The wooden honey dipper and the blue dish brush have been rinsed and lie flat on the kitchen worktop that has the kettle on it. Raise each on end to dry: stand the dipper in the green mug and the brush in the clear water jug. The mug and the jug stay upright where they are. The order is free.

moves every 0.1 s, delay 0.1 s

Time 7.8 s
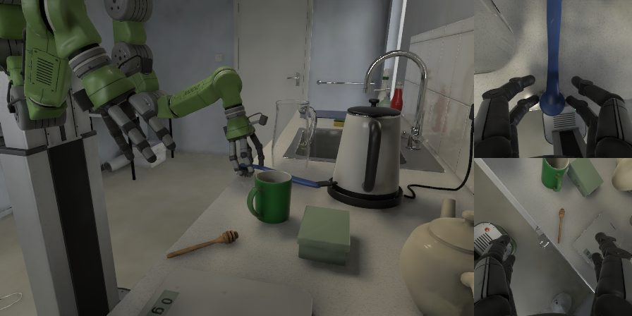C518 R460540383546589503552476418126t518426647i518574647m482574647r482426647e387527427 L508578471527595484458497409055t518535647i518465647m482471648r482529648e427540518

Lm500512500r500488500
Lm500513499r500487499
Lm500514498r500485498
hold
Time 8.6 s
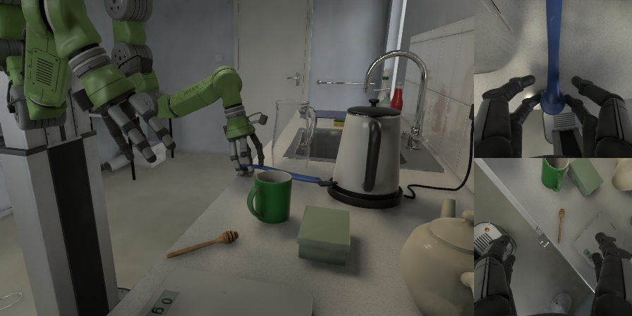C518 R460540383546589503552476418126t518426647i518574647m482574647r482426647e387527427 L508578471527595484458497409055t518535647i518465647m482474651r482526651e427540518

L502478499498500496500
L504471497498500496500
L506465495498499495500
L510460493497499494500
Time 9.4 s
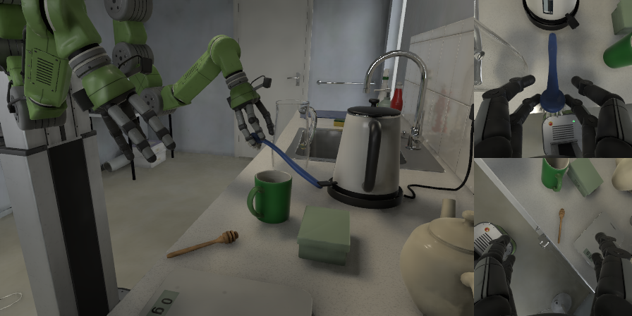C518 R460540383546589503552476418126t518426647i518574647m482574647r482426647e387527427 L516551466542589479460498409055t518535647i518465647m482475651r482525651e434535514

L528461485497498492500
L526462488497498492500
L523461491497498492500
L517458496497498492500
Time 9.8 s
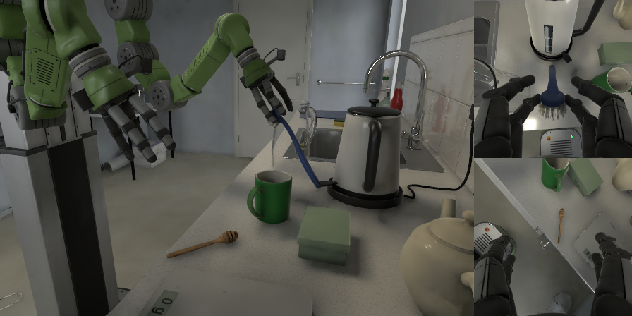C518 R460540383546589503552476418126t518426647i518574647m482574647r482426647e387527427 L529534460552582477462498407055t518535647i518465647m482475651r482525651e444529507

L510456501497499492500
L503453506497499493500e512489493
L498450509497498493500e512487493
L496449511498498493500e511485493
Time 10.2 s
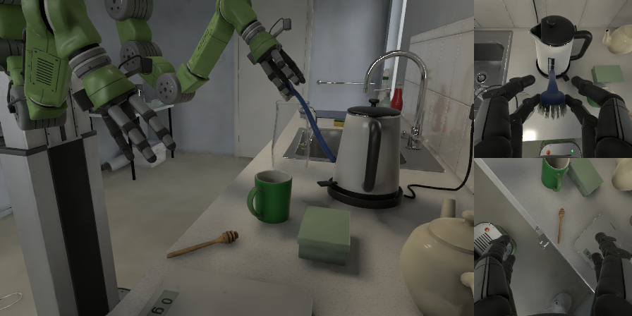C518 R460540383546589503552476418126t518426647i518574647m482574647r482426647e387527427 L534515459561575475464498407055t518535647i518465647m482475651r482525651e450524503

L495450511498499493500
L495449511498498493500
L495450512498498494500
L494453514498499494500
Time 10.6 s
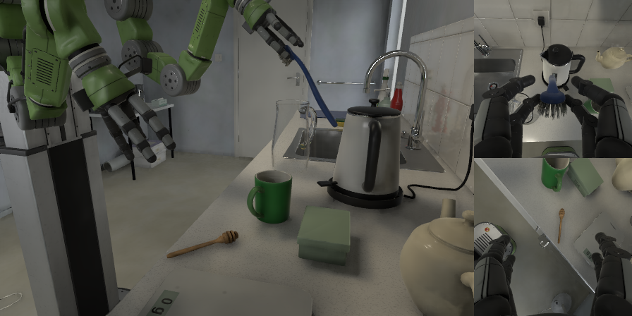C518 R460540383546589504552476418126t518426647i518574647m482574647r482426647e387527427 L533493464570567474466499406055t518535647i518465647m482475651r482525651e455516501

L493459519498498493500
L491468526498498493500
L490476532498498493500
Re501501499 L488486539498498493500e489504522
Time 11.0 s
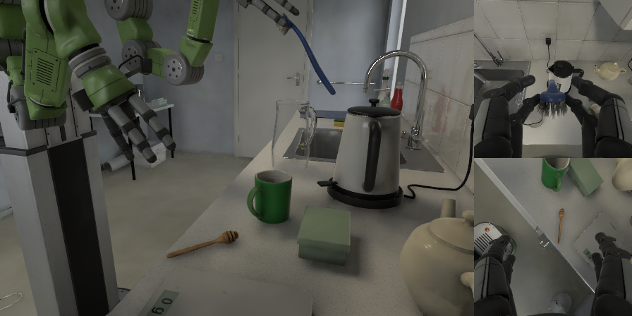C518 R460540383546589504552476418126t518426647i518574647m482574647r482426647e387527427 L530475472577559474468500405055t518535647i518465647m482475651r482525651e457509502

L487493542498498493500e485510527
L488497539499498494500e489512524
L490499532499499495500e493511519
L493500522499499497500
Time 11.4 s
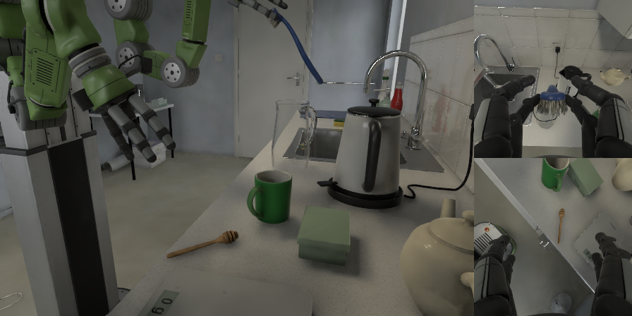C518 R460540383546589503552476418126t518426647i518574647m482574647r482426647e387528427 L525471488583550475471500404055t518535647i518465647m482475651r482524651e452513512

L496500514500499498500
hold
L498500502
L498499501
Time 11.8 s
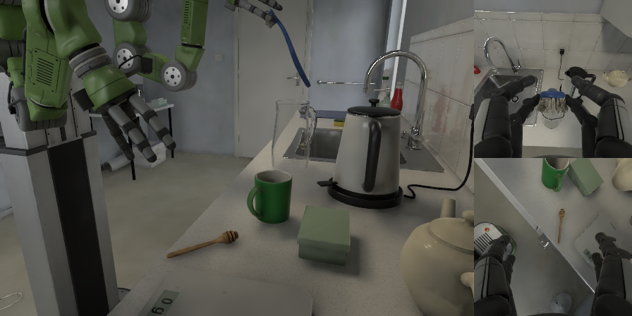C518 R460540383546589504552476418126t518426647i518574647m482574647r482426647e388528427 L523471495585547475472501404055t518535647i518465647m482475651r482524651e450515516

hold
hold
hold
L499500500500500502500
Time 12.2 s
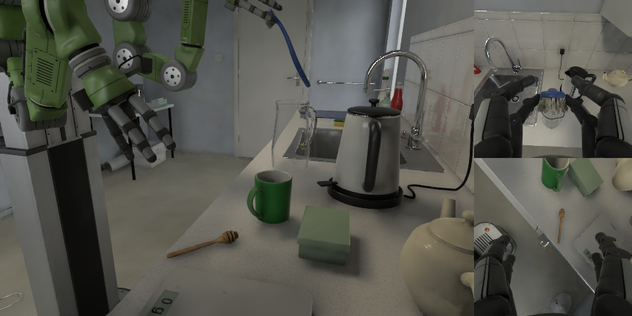C518 R460540383546589503552476418126t518426647i518574647m482574647r482426647e388528427 L523471495585547476472501404055t518535647i518465647m482475651r482524651e450515516

L500500500501500505500
L501501501502500508500
L501503501503500511500
L505509499504499513500
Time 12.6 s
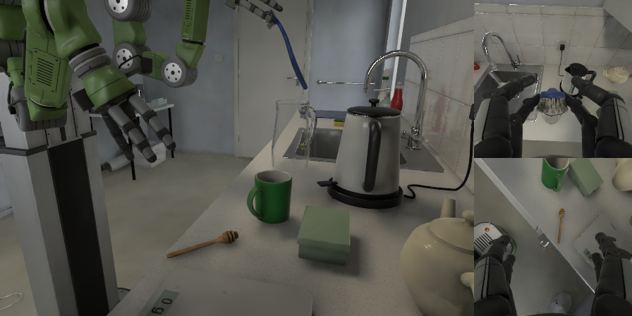C518 R460540383546589503552476418126t518426647i518574647m482574647r482426647e388528427 L524471495581553476472500404055t518535647i518465647m482475651r482524651e451511516

L509516498504499513500
L513527497503500511500
L515536496502500508500
L515544495502500506500
